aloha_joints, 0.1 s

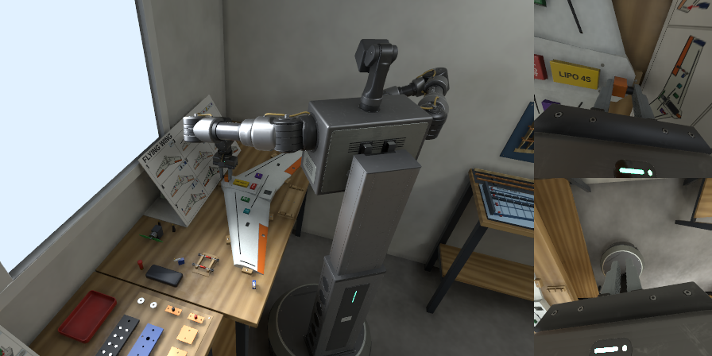R joints 95 43 -118 126 -68 -11 12, 402 -286 171, 0 0 -100, -37 -93 0, 12. L joints 70 51 -97 87 -67 -12 92, 487 413 62, 0 0 -100, 53 85 0, 33. Torso joints 912. Base. Camera -838 576 1116, 75 -21 -62, -24 -97 4
[1.215, 0.896, -1.688, 1.525, -1.161, -0.204, 1.611, 0.30, 1.658, 0.748, -2.060, 2.200, -1.180, -0.196, 0.202, 0.11, 0.912, 0.000, 0.000, 0.000]

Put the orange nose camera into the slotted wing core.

[1.205, 0.892, -1.690, 1.514, -1.150, -0.206, 1.602, 0.00, 1.658, 0.748, -2.060, 2.201, -1.181, -0.197, 0.203, 0.11, 0.912, 0.000, 0.000, 0.000]
